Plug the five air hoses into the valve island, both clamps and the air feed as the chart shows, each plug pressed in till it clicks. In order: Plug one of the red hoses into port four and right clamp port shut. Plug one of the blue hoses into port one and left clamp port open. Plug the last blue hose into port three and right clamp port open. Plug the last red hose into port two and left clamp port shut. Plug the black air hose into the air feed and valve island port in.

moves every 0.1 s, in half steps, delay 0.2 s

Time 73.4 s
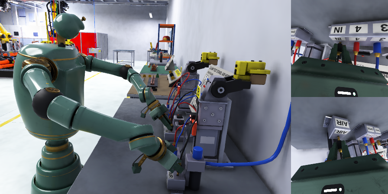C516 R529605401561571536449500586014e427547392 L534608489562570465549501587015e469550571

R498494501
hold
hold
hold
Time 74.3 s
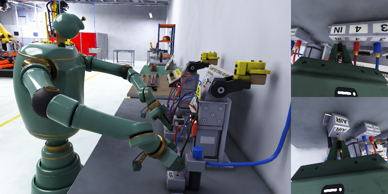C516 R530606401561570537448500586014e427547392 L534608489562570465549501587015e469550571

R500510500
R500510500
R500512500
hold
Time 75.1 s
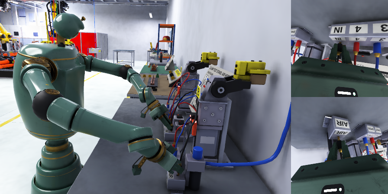C516 R530607401562569537449500586014e427549393 L534608489562570465549501587015e469550571

R500480500
R498484501
R499488503
hold
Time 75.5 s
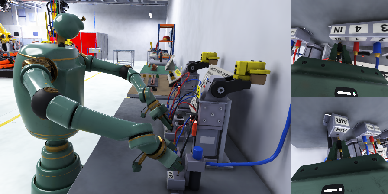C516 R529605401561570536449500586014e427547392 L534608489562570465549501587015e469550571

hold
R500498500
hold
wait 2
R496504498
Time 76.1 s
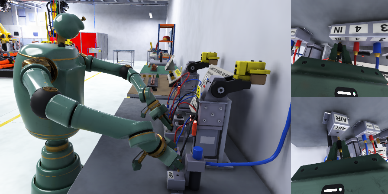C516 R530604401561570537449500586014e427547392 L534608489562570465549501587015e469550571

R492510495
R493514497e499498498
R497512499
R500512500
R500512500
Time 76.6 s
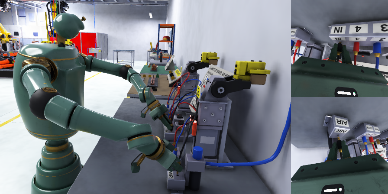C516 R528606401561570537449500586014e426547392 L534608489562570465549501587015e469550572

R500512500
R500512500
hold
hold
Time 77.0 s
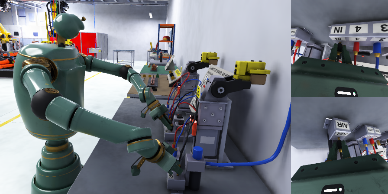C516 R529608401562569537448500586014e427549392 L534608489562570465549501587015e469550571

hold
R499512498 L501510502
R499520498 L503518501
R502524499 L503524501503500501500
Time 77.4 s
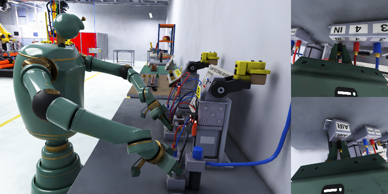C516 R529609401562569537448500586014e427549393 L534609489562570465549501587015e469550571

R502528499e504520507 L506528501
R503526498 L506526501
R502520499498500504500 L503518501
R501512497 L501510502
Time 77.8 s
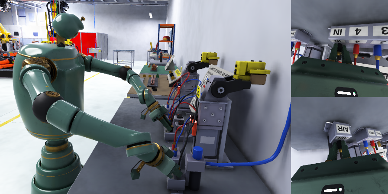C516 R529611401563568537448501586014e428552393 L534610489563569465549500587015e469552571

R499502498 L498502501e503490501
R496498498 L498498501e502488499
R496496498 L498496501
hold
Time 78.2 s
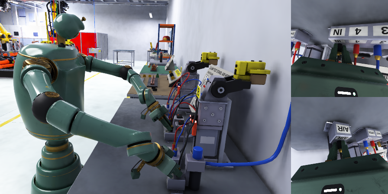C516 R529611401562570537448500586014e427551392 L534610489562571465549500587015e469550571

hold
R497494499498500501515 L498494501500498500515
R497494499500500500511 L498494501500500500511
R497496499500500500500
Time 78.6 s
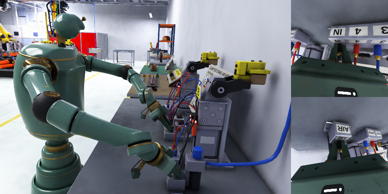C516 R529610401561570536448501586029e427550392 L534610489562571466548500588029e469550571

L498500501
R496496498 L495496503
R488488493 L488488508
R477474486 L477474512
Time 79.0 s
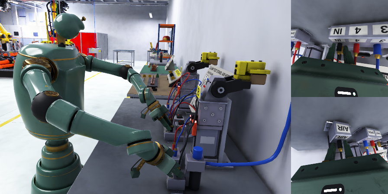C516 R528610400561570536448500586025e426550392 L534609489561571465549500587026e469549571

R465460482 L463460516
R455448474 L455448522
R449440468 L448440526
R446436468 L444436528500498500500e500452548
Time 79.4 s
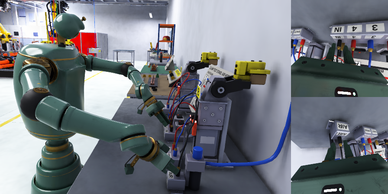C516 R521602396561570536449501586025e418546387 L527601493562571465549500587026e470545579

R445436469 L443436529e497450544
R444436467 L443436529e495452541
R445436466 L443436529e492454540
R450440470 L448442526e491456534
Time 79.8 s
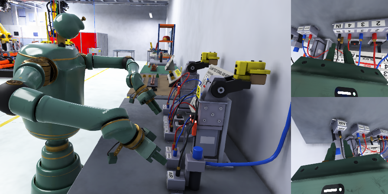C516 R509588389562570536449501586025e405540382 L515588500562570466548500588026e470535590

R459450476 L457452522e491462527
R470466483 L472466515e494474516
R484480489 L484480508e496484509
R492490495 L490490504e498490504
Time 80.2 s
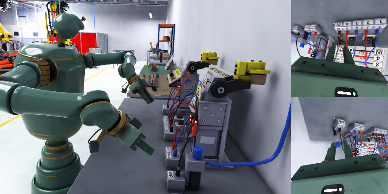C516 R500578384562570536449501586025e396537380 L505577505562571466548500588026e468527596

R497496499
hold
hold
hold
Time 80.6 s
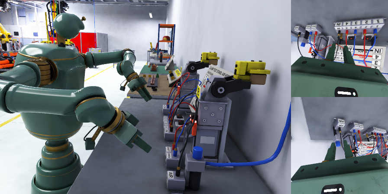C516 R499577383561570536449500586025e395537380 L504576505562571466548500588026e468526596

hold
hold
hold
hold
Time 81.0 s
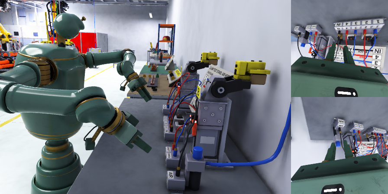C516 R499577383561570536449500586025e395537380 L504576505562571466548500588026e468526596

hold
hold
hold
hold
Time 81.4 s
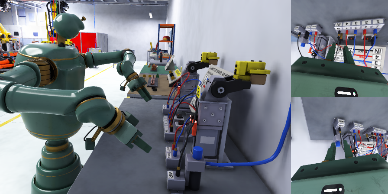C516 R499577383561570536449500586025e395537380 L504576505562571466548500588026e468526596

done
